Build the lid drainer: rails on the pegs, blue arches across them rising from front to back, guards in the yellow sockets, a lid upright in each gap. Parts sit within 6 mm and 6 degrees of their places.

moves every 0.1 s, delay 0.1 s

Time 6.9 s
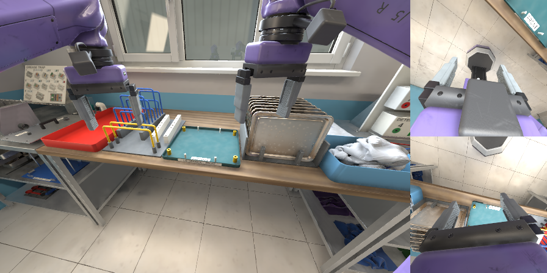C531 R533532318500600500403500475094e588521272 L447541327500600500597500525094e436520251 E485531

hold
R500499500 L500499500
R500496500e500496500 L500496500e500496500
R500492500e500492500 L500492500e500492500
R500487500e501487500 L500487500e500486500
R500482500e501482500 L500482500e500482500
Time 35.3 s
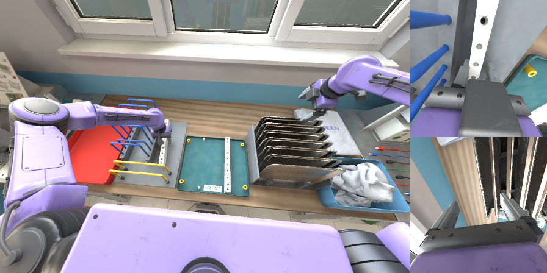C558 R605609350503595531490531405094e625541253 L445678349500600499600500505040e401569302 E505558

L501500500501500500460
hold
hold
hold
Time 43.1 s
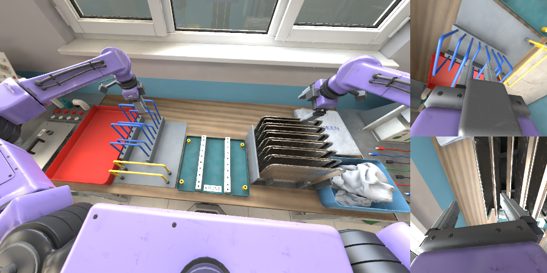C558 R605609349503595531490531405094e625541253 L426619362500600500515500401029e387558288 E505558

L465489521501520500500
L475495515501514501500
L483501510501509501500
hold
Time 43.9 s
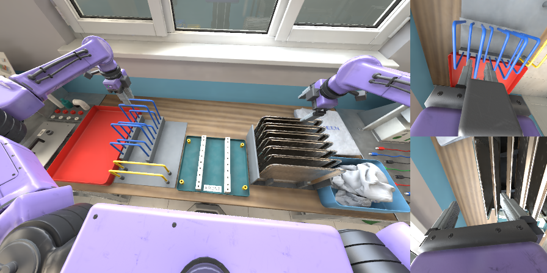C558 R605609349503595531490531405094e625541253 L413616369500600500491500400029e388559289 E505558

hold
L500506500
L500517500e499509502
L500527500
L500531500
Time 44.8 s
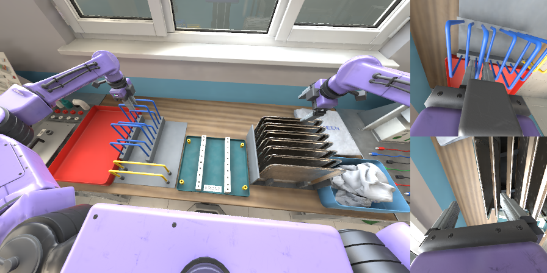C558 R605609349503595531490531405094e625541253 L413628369500600500491500400019e388563290 E505558

hold
hold
L500500500500500500480
hold
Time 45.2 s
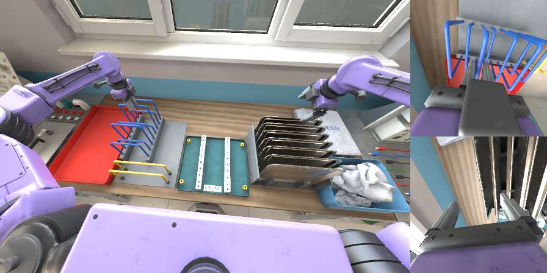C558 R605609349503595531490531405094e625541253 L413628369500600500491500400008e388563290 E505558

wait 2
L500493500
L500481500
L500467500
L500454500
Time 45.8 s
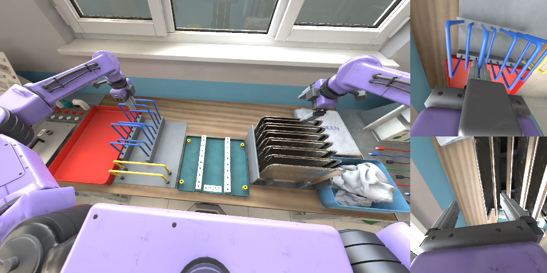C558 R605609349503595531490531405094e625541253 L413625369500600500491500400008e388561290 E505558

L504451499e502487498
L510455497e503487499
L522467495
L538481492
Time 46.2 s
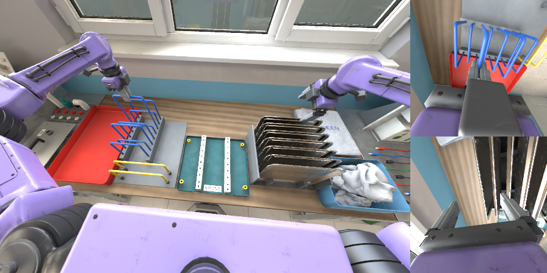C558 R605609350503595531490531405094e625541253 L415611369500600500491500400008e389557290 E505558

L554491489
L565497486
L572498485e518490513
L573500484
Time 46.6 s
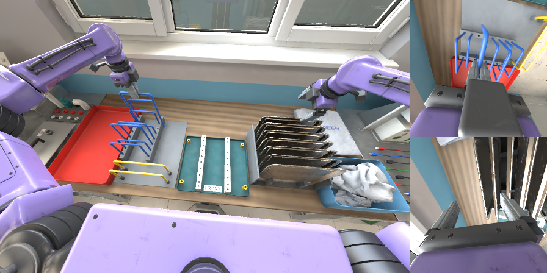C558 R605609349503595531490531405094e625541253 L431607366499600500491500400008e393553292 E505558

L574500483
L574500484
L574499484500500499500e532489519
L574499484e536490519
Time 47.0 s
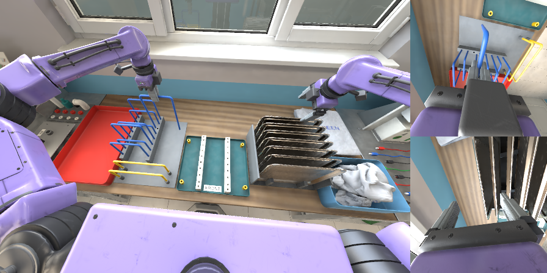C558 R605609349503595531490531405094e625541253 L455607361499600500491500400008e402549298 E505558

L574500483e539491519
L573500483e543491518
L573500484e546492517
L573499484e550493516
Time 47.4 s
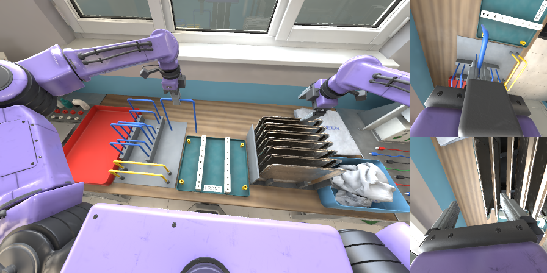C558 R605609349503595531490531405094e625541253 L478607356500600500491500400008e415546304 E505558

L574500484e553495514
L574500484e556496511
L569500485e554498508
L561501486
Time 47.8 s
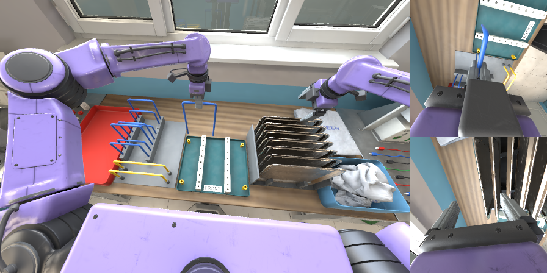C558 R605609349503595531490531405094e625541253 L502607351500600500491500400008e433544308 E505558

L546506490
L529514493
L514519497
L505518499
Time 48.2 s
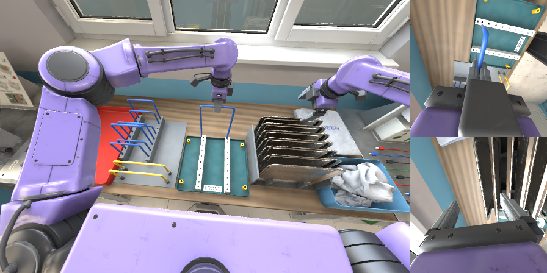C558 R605609350503595531490531405094e624541253 L516610348500600500491500400008e442546309 E505558

L501513500
L500509500
L500507499
L500506500
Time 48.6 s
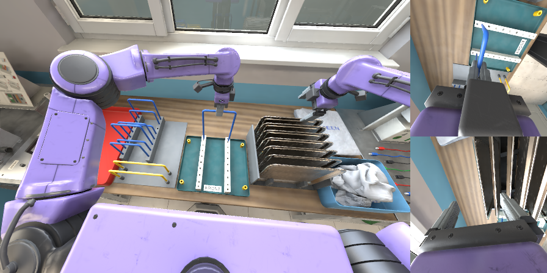C558 R605609349503595531490531405094e625541253 L517615347500600500491500400008e443547309 E505558

hold
L499502500
hold
hold
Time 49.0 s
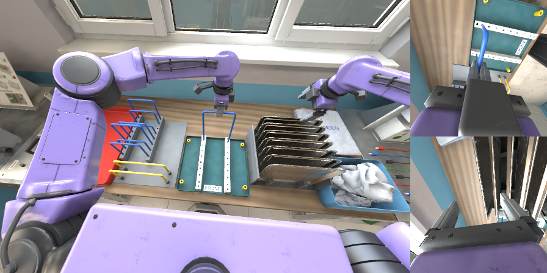C558 R605609349503595531490531405094e625541253 L517616347500600500491500400008e443548310 E505558

hold
L500502500
L500505501
L499509501500500501500
L499510500e500508503
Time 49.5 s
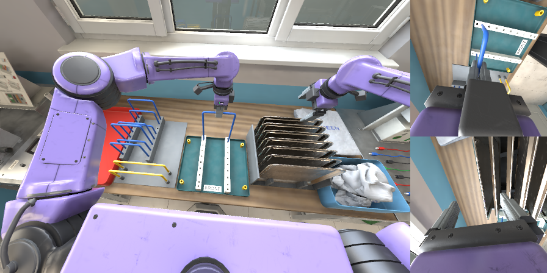C558 R605609349503595531490531405094e625541253 L517617348500600500491500400008e443548310 E505558

L500508500e500507502
hold
hold
hold
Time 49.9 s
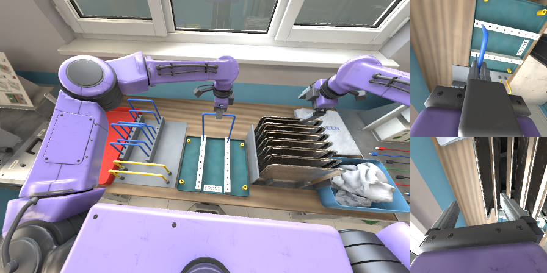C558 R605609349503595531490531405094e625541253 L517619348499600500491500400008e443550310 E505558

hold
L499508499
L499517500
L499523500
L500523500
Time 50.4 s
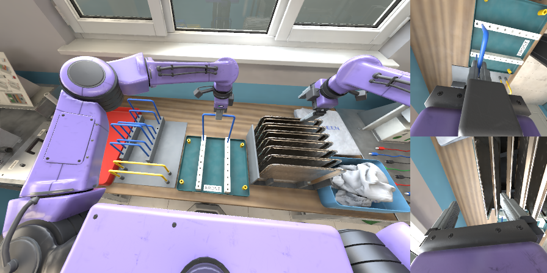C558 R605609350503595531490531405094e625541253 L517622348499600500491500400008e443551311 E505558

L500518500
L500512499500500500514
hold
L500503499
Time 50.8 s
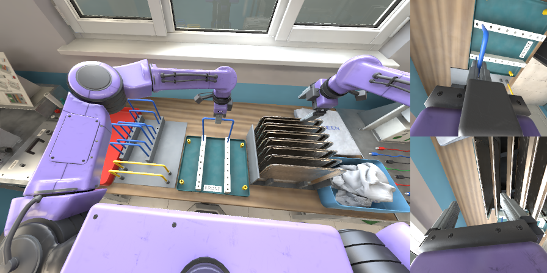C558 R605609349503595531490531405094e625541253 L517628348499600500491500400021e444553311 E505558

hold
L499499500
L498488500
L494477500500500500508
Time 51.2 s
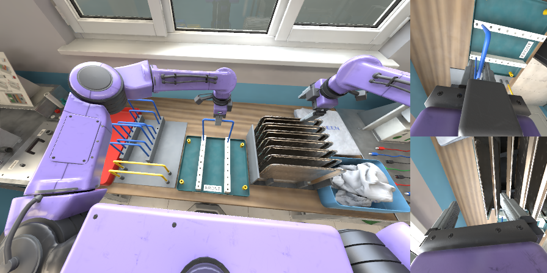C558 R605609349503595531490531405094e625541253 L517628348499600500491500400022e444553311 E505558

L482471499e480486496
L467472498e468486495
L450481497e451489492
L436489497e441492489
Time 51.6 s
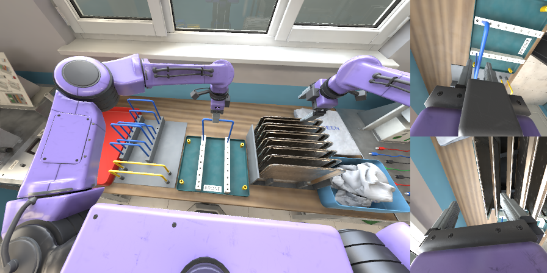C558 R605609350503595531490531405094e624541253 L510620347499600500491500400030e435549310 E505558

L428496497e435496485
L424498496e434500481
L423500495e435503476
L423500495e437506472
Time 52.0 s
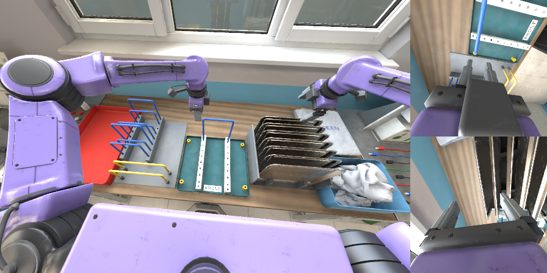C558 R605609349503595531490531405094e625541253 L489618347500600500491500400030e414548304 E505558

L423501495e440509469
L423500496e443510465
L423501496e447513463
L423501496e451516461
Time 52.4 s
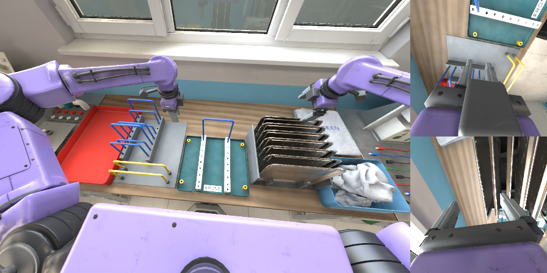C558 R605609349503595531490531405094e625541253 L464618345500600500491500400030e396551294 E505558

L423501495e455518459
L423501495e459520458
L423500496e463522457
L423501496
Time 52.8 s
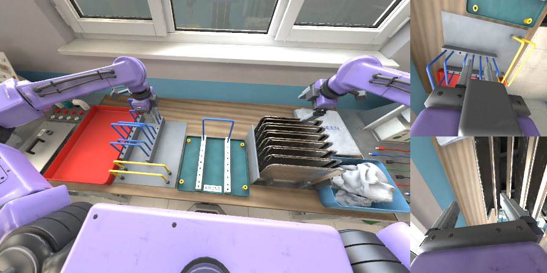C558 R605609349503595531490531405094e625541253 L440618344500600500491500400030e382557281 E505558

L427501496
L433501496
L448504497500500500500
L463508498
